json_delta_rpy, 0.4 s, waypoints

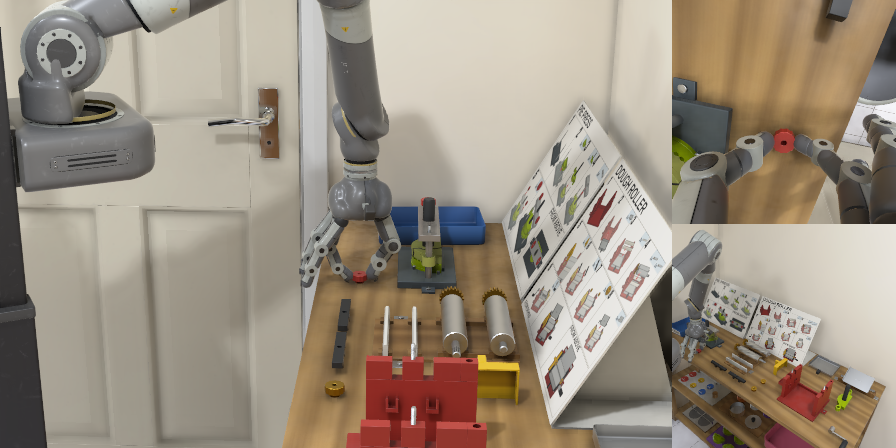R 557 47 826, 0 0 -100, -95 31 0, 21, tips 0 -23 176, 30 98 175, 0 21 178, -30 96 176. Base. Camera -259 -1648 1551, 39 86 -32, 91 -41 0

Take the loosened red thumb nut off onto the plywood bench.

{"arm": {"position": {"x": 0.0, "y": 0.2, "z": -1.7}, "rotation": {"roll": 0.0, "pitch": -0.2, "yaw": 0.0}, "grip": 0.04, "thumb": {"thumb_x": 0.0, "thumb_y": 14.5, "thumb_z": -5.2}, "index": {"index_x": 0.0, "index_y": -0.3, "index_z": 0.2}, "middle": {"middle_x": 0.0, "middle_y": -23.0, "middle_z": -9.3}, "ring": {"ring_x": 0.0, "ring_y": -0.3, "ring_z": 0.1}}, "base": {"forward": 0.2, "left": 0.0, "turn_left": 0.0}}
